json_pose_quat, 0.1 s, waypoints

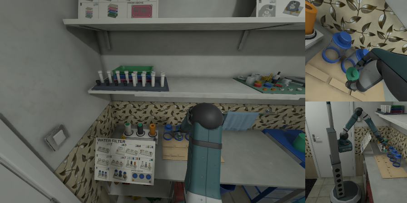R 548 -233 154, 0 0 -100, 89 -45 0, 24, tips 15 19 124, 15 73 125, 7 44 67. Base. Camera 27 149 847, 83 -23 -50, -27 -96 0
{"arm": {"position": [0.548, -0.233, 0.154], "rotation": [0.001, 0.851, 0.525, -0.003], "gripper": 0.024, "thumb": [0.015, 0.019, 0.124], "index": [0.015, 0.073, 0.125], "middle": [0.007, 0.044, 0.067]}, "base": [0.000, 0.000, 0.000]}

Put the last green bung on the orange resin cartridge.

{"arm": {"position": [0.615, -0.159, 0.185], "rotation": [0.002, 0.806, 0.592, 0.000], "gripper": 0.010, "thumb": [0.015, 0.025, 0.124], "index": [0.015, 0.068, 0.124]}, "base": [0.000, 0.000, 0.001]}
